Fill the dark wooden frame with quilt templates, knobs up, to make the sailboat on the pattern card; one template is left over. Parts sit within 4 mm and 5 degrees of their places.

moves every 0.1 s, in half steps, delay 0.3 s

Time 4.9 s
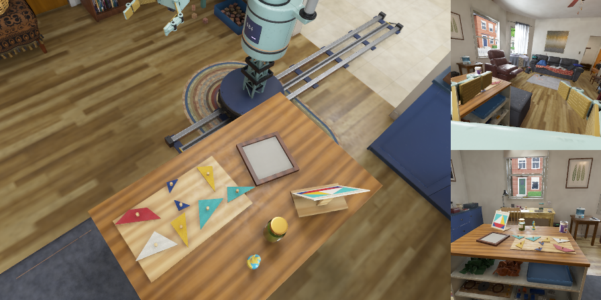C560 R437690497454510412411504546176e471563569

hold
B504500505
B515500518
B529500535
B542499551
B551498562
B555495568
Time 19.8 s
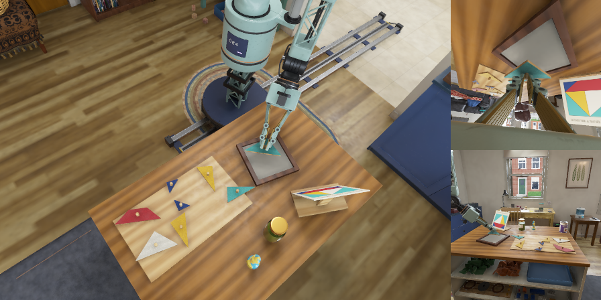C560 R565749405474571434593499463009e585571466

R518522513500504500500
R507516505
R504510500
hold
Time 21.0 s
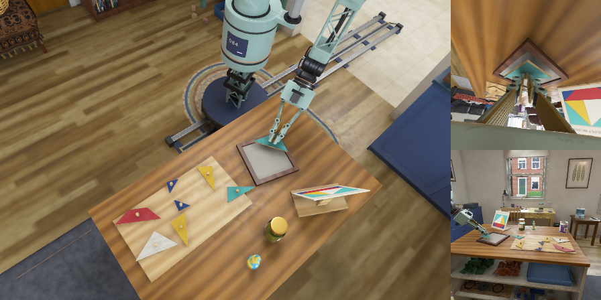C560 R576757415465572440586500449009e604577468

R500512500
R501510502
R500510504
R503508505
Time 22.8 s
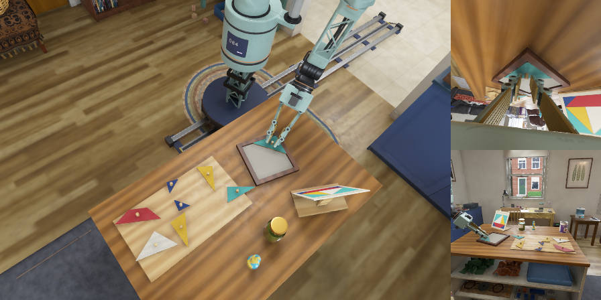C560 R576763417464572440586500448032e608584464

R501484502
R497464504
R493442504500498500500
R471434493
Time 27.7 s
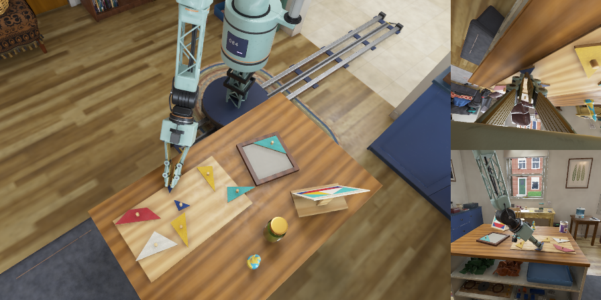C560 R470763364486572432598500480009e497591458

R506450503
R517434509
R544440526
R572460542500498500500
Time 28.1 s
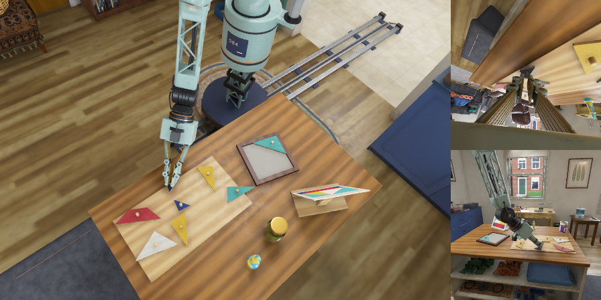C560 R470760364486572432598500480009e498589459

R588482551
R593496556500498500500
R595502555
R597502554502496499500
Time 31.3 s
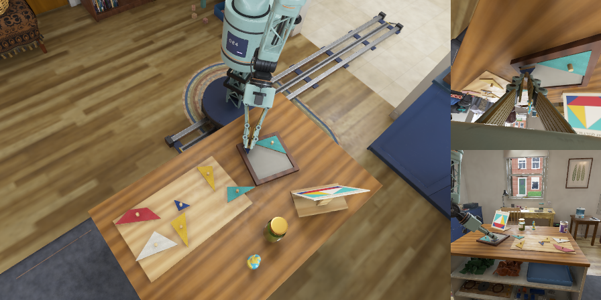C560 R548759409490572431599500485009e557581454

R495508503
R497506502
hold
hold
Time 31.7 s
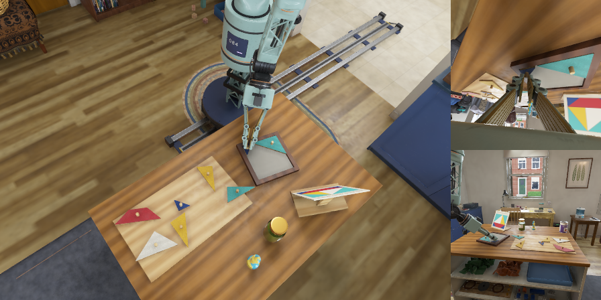C560 R548761410490572431599500485009e557583453

hold
R500500500500500500522
hold
hold
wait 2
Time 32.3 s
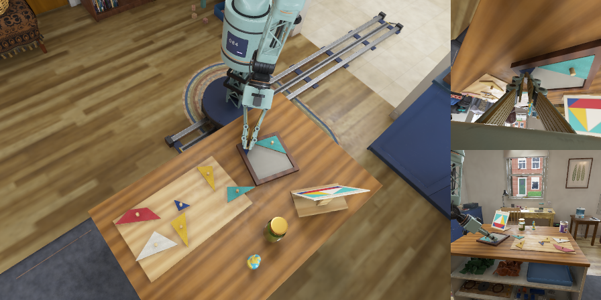C560 R548762410490572431599500485009e557584452

hold
R500494500
R499484503
R497464504
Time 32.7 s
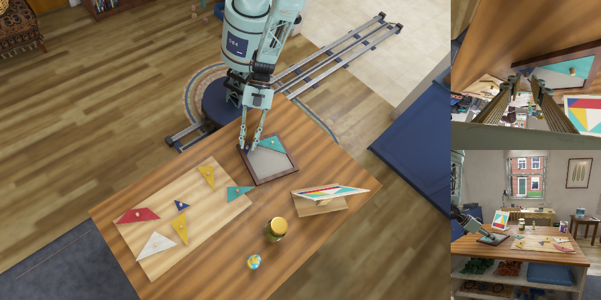C560 R548762410490572431599500485032e557584452

R492442502
R474434487500498500500
R449444462500494500500
R429468439500492500500
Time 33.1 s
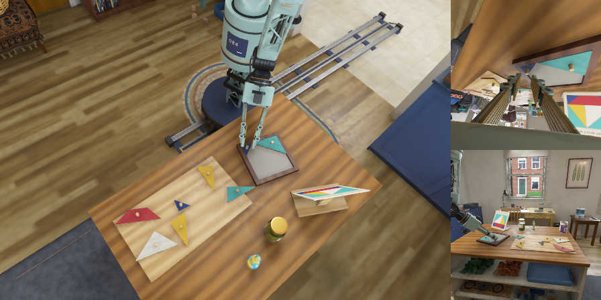C560 R547756410490572431599500485032e556580455

R420484428500490500500
R421494425500490500500
R420498426497490499500
R420500426497490499500
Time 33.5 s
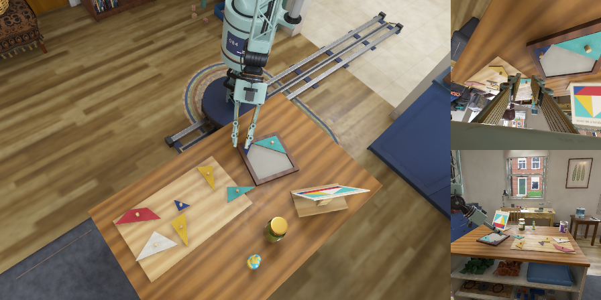C560 R536747401492572431599500489032e545568464

R420500426497490499500
R420498426498490501500
R420498426498492501500
R420500428497492499500
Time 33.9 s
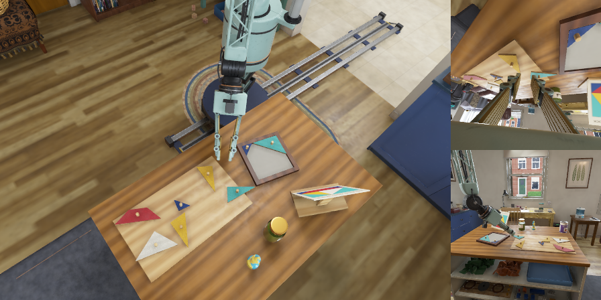C560 R519746385498572430600500497032e527569465

R422500427497492499500
R420500426498490501500
R421500425498490501500
R425506427497492499500
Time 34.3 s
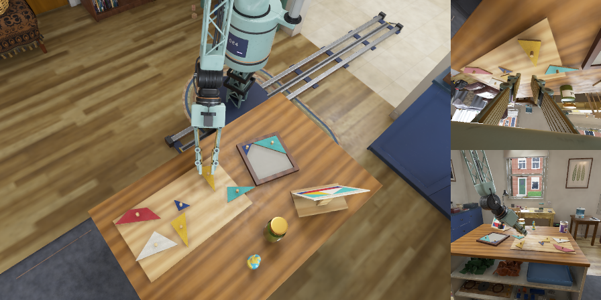C560 R502746370503572430600500504032e513573465

R434514431497494499500
R451526445
R475530464497498502500
R493528479
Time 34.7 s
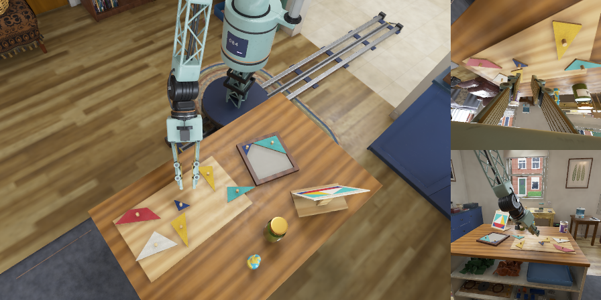C560 R485747354508572431599500511032e501580464

R500522488
R503510494
hold
hold
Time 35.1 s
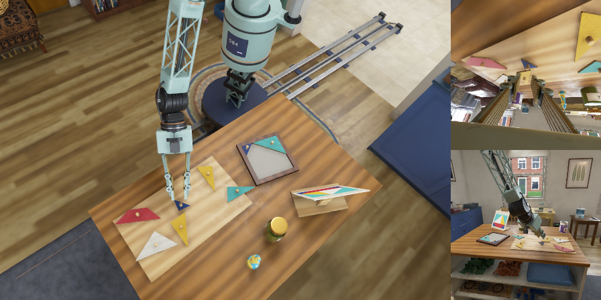C560 R480753347509572431599500513032e496589460

hold
R503508496
R502516492
R503528485499500498500
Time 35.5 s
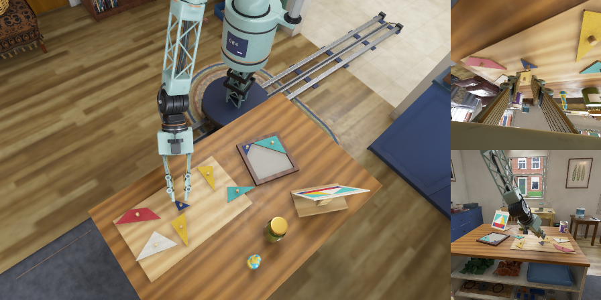C560 R480753347508571430599501513032e496590459

R504534482
R504534486
R502526492
R501518497500502500500
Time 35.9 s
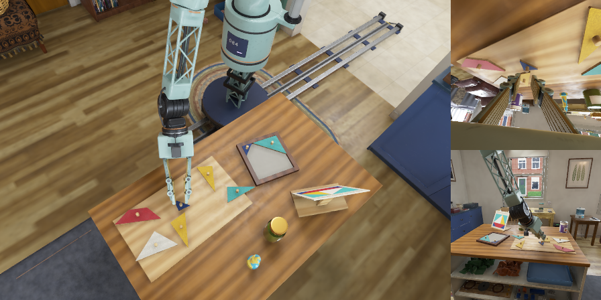C560 R481757345509571430599500513032e496593457

R501514497500500500477
R502508499500500500500
hold
R501502502
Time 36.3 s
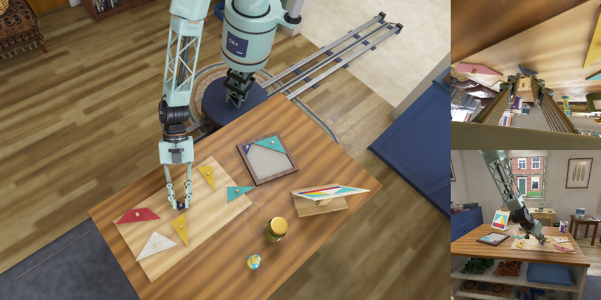C560 R481763343509571430599500512032e495598454

hold
R500502500500500500497
hold
hold
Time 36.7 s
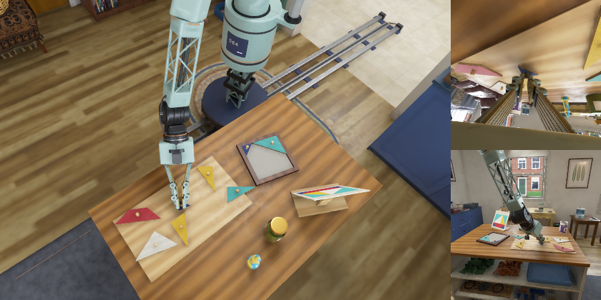C560 R481763343509571430599500512010e495599454

hold
R500490500
R500476500
R505452502
R515436506
R543438519
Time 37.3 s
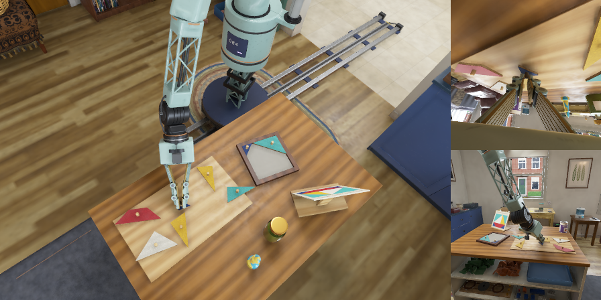C560 R481763343509571430599500512009e495599454

R572454531500502500500
R593478540
R598494544503502501500
R596502545502502499500
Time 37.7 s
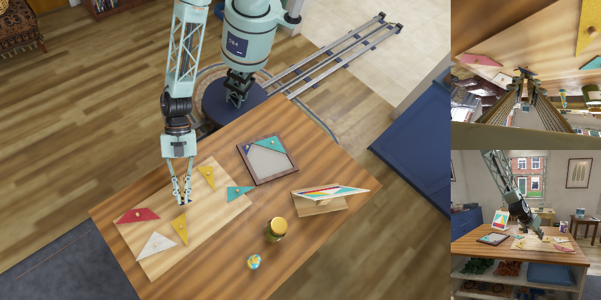C560 R485751345509571430599500512009e499589458

R601504545
R600502543502500499500
R600500543502500499500
R598500544502502499500
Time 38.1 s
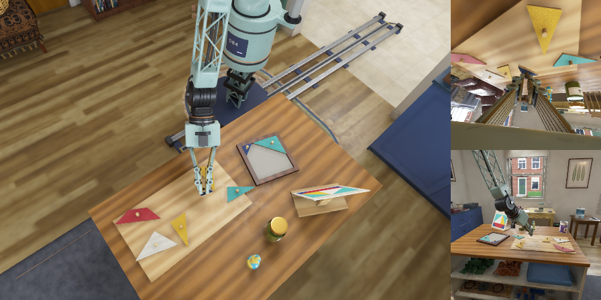C560 R505748354507571430600500510009e513581459

R598502544
R600502543
R598500544502500499500
R598502544502502499500
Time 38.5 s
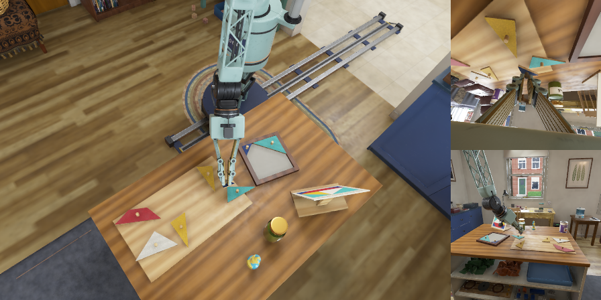C560 R526748363506571429600500508009e527576459

R595506543
R580514536
R561522528500500500500
R538526515
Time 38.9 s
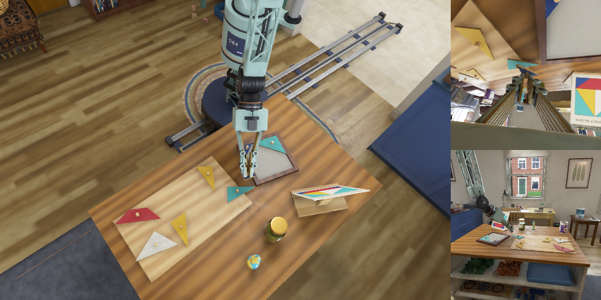C560 R547748372505571430600500507009e544574459

R520522507
R506514503
R504508503
hold
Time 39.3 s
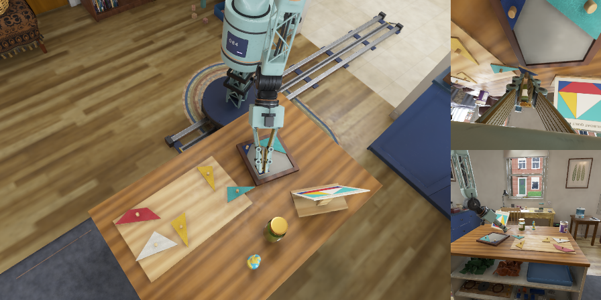C560 R560752378504571429600501506009e556576457

hold
R500500500502500499500
hold
hold
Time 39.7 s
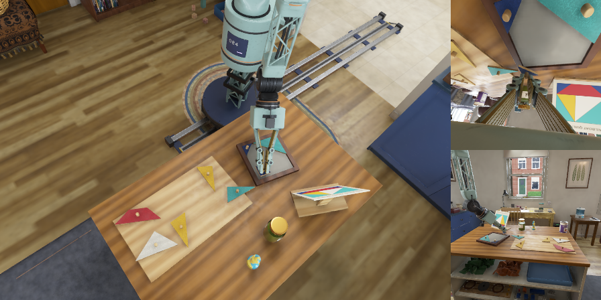C560 R561754379504571429600500506009e557578456

R500506500
R500512500
R500518500
R500518500497500499500
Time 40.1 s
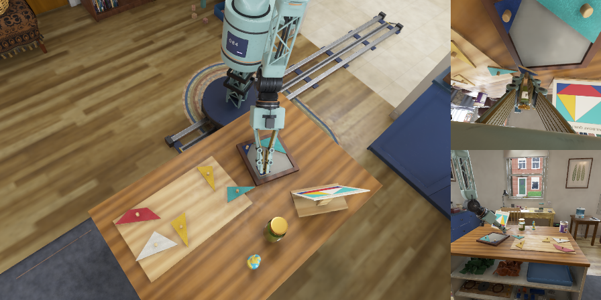C560 R561754379504571430600500506009e557577456

R500518500
R500514500
R500512500
R500512500
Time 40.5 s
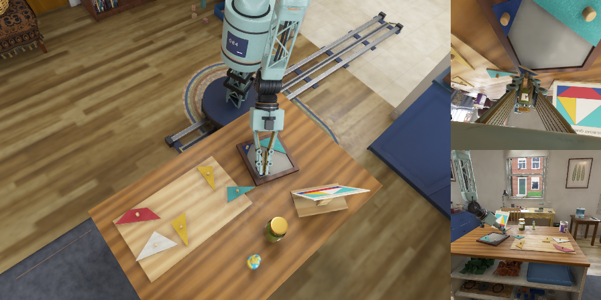C560 R561758379505571430600500506009e557581454

R498510497
R497506495
R497504495
R501504497
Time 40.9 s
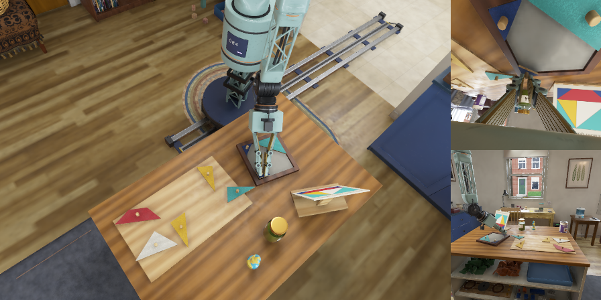C560 R561761379505570429600499506009e557584452

R499504498
R500502500
hold
hold
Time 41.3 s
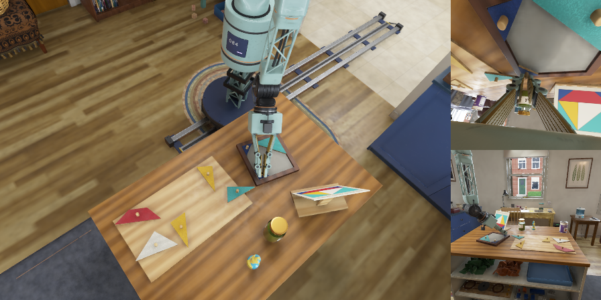C560 R561762378505570429600499506009e556585451

R500500500500500500522
hold
hold
hold
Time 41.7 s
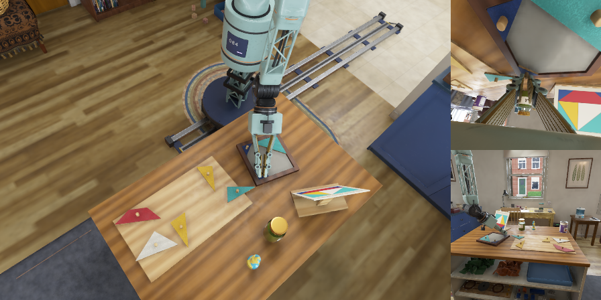C560 R561762378505570429600500506009e556585451

hold
hold
R500494500
R499484503
R495462503
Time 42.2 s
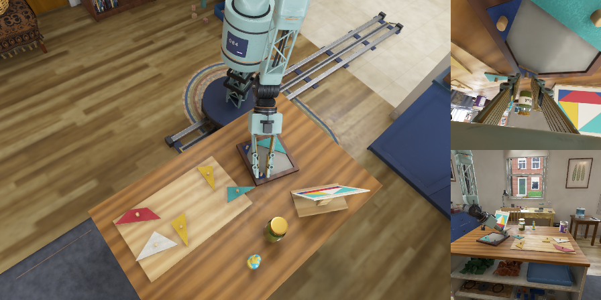C560 R561762378505570429600500506032e556585451

R486438503501502502500
R461432496501508502500
R430446482500516500500
R405470466502522499500
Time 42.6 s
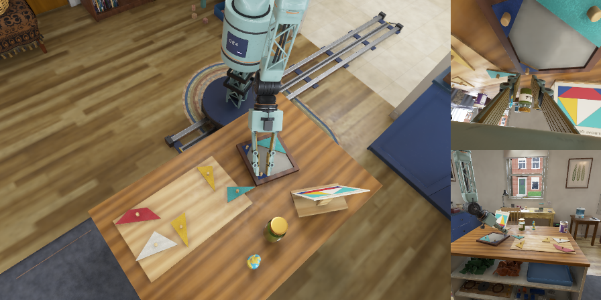C560 R560757378504570429600500506032e556582453

R397488459500526500500
R396496457498528501500
R395500456499528503500
R395498456499530503500
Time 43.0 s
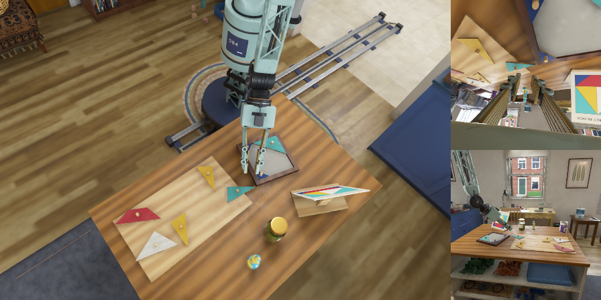C560 R545747374496571430600499494032e549572460

R394498458499530503500
R394500458499530503500
R394500458499530503500
R396500457499530503500
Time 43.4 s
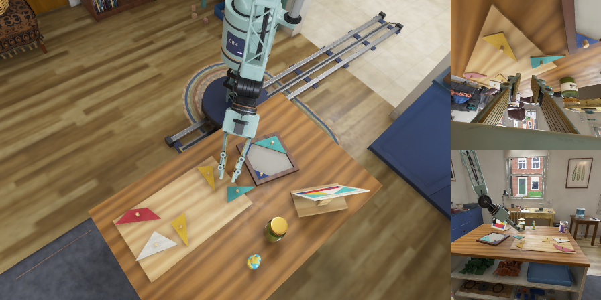C560 R522746365483571432597499475032e541574459

R396500457497530504500
R394500458497530504500
R394502458499530503500
R394500458499530503500
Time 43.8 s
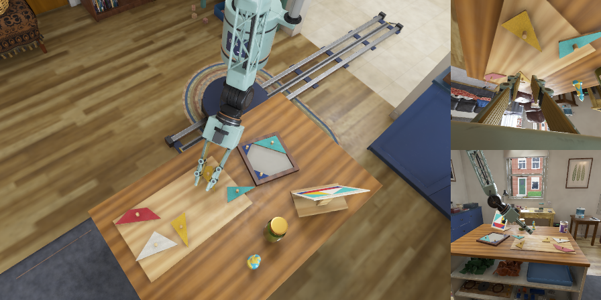C560 R500746356469571437590499456032e533577457

R396500457499528503500
R396500457498528505500
R393500457498530505500
R400506460499528503500
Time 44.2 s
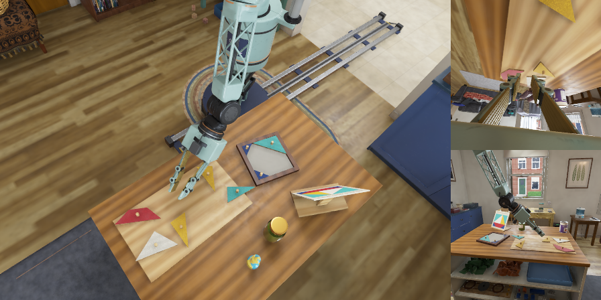C560 R478746347457571444579499438032e526583454

R405514461499522503500
R422524468497516504500
R452534476
R474530487
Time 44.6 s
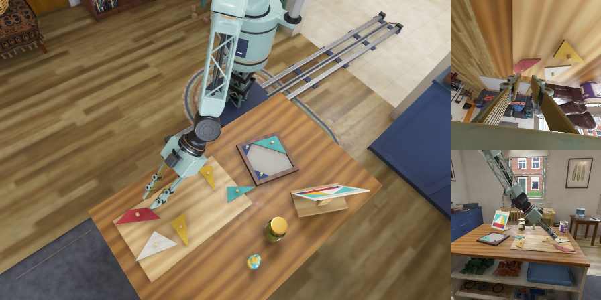C560 R456746338447571454565500424032e519593450

R490522494
R498512497
hold
R500502500
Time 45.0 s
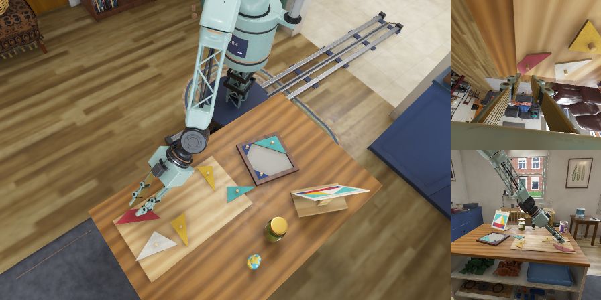C560 R446752334444571457561500421032e514602446

R500502500500502500500
hold
hold
hold
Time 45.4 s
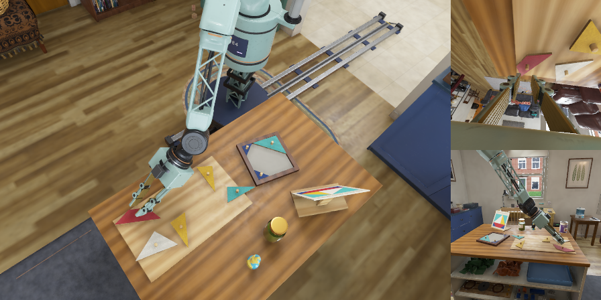C560 R446753334443570456561500421032e513604445

R496506497
R494514497
R489528492
R487534489
R488532491
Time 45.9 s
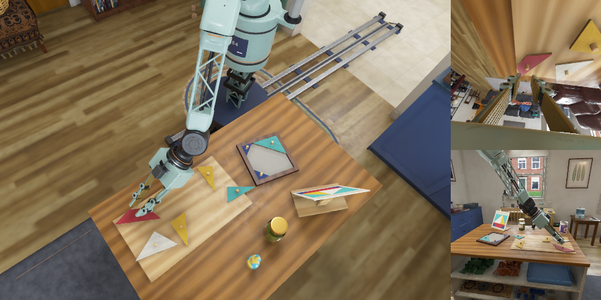C560 R446753334443570457561500421032e513605444

R494526497
R499518498
R501512497498498501477
R500506500
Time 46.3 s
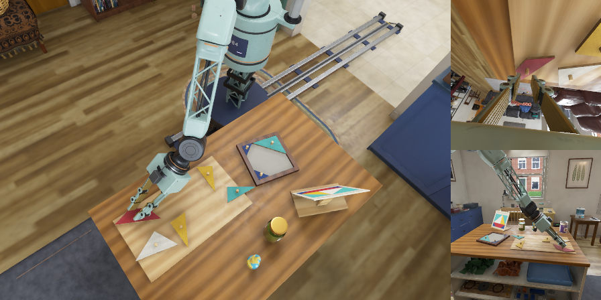C560 R444760332443570457560500420032e512611442

R500504500
hold
R500502500
R500502500500500500497
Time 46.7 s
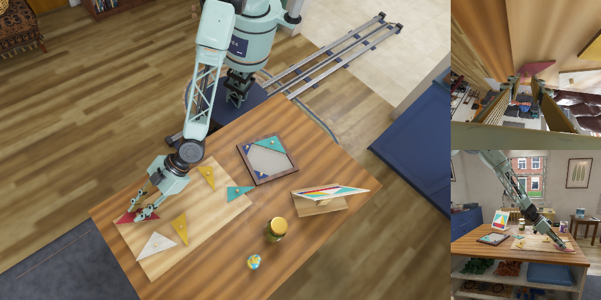C560 R443763332443570456561500421026e511613441

hold
hold
hold
R500490500
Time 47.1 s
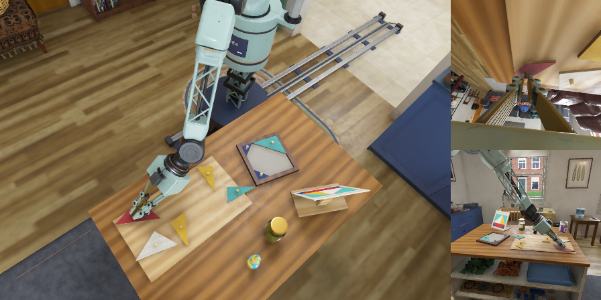C560 R443763332443570456561500421010e511613441

R501474502
R507446505
R518430511501496497500
R543440524502486499500
R563460536500476500500
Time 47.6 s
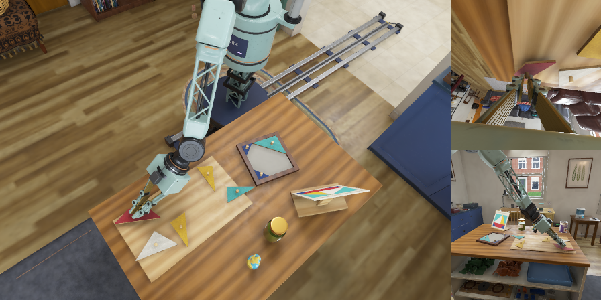C560 R444760332443569456561500421009e511611442

R570484539500472500500
R561494535502472499500
R554504531502472499500
R554502531501472497500
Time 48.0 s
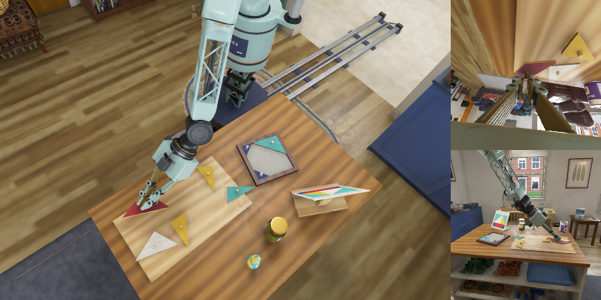C560 R454748337449569449570500429009e514597448

R555502533501472497500
R559502531503470496500
R562502534503468498500
R564502537502466499500
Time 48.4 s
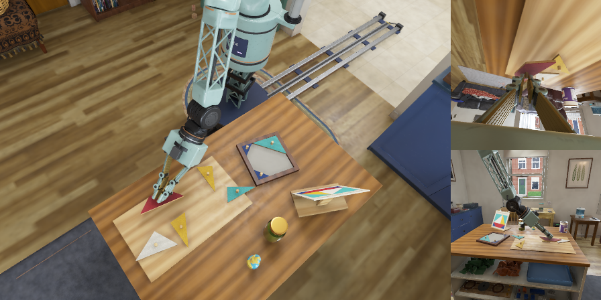C560 R466748344460569440583500444009e515589453

R572502538501464497500
R576502542501462497500
R580502545501460497500
R580502545501458497500
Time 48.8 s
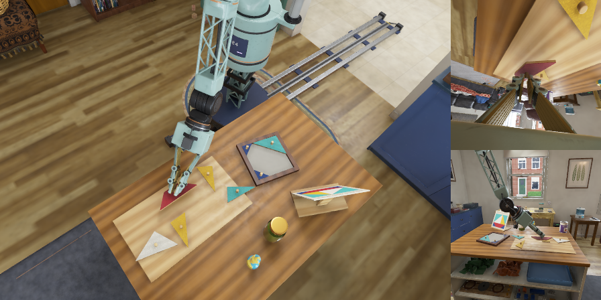C560 R479748351473569433593501464009e515584457

R580502545502456495500
R580502545502456495500
R580502545503456496500
R582502544501456497500
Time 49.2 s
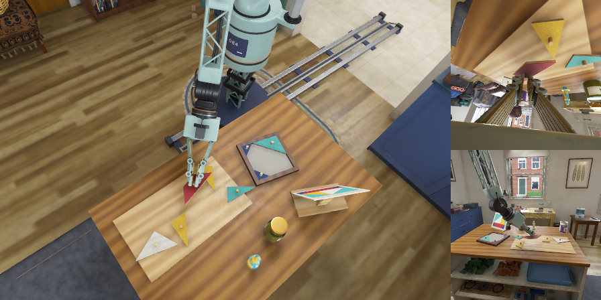C560 R495748360492569428600502491009e514579460

R580500545501458497500
R578502546500458496500
R579500547502456495500
R578502546503456496500
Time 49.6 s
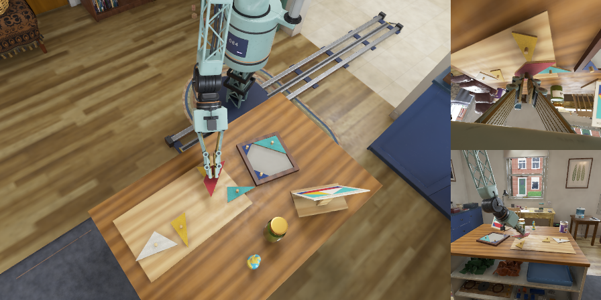C560 R512748370513569429598502520009e512577463

R581500546501456497500
R581500546501456497500
R579502547501458497500
R581502546501458497500
